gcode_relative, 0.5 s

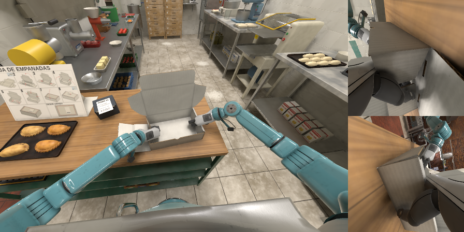R 512 -166 20, 48 18 -86, -20 97 9, 8, tips 14 36 123, 21 59 124, 5 59 123. L 485 85 24, 74 18 -64, -19 98 5, 0, tips 16 -38 125, 21 -53 125, 4 -51 126. Base. Camera 120 -7 558, 65 -6 -76, -9 -100 0

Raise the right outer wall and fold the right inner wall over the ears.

T1 G91 G1 X0.7 Y-2.4 Z1.0 A4.2 B6.4 C2.9 S0.0
T1 M100 (thumb) -0.7 0.5 0.6
T1 M100 (index) 0.1 -2.2 -0.8
T1 M100 (middle) -0.4 -3.2 -0.2
